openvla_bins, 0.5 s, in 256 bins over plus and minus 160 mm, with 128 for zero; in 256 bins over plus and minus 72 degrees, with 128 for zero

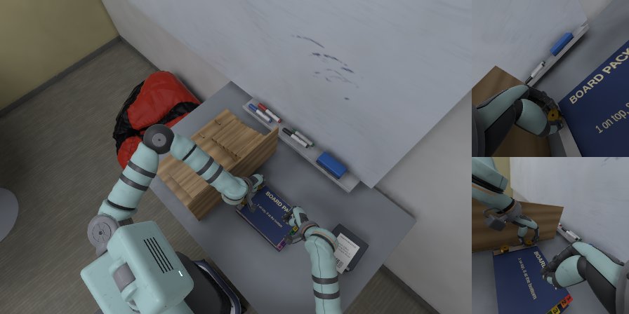R 170 213 981, -43 33 84, 17 -89 43, 0, tips 11 37 103, 18 40 105, 3 41 105. L 84 120 1108, 11 42 90, -63 73 -26, 18, tips 14 -26 104, 21 -56 105, 6 -57 105. Base. Camera 1872, -8 -45 -89

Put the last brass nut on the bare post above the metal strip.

126 140 164 127 125 123 2 128 128 128 129 129 128 128 128 128 128 128 128 128 127 126 74 128 132 128 129 124 128 128 124 128 128 128 128
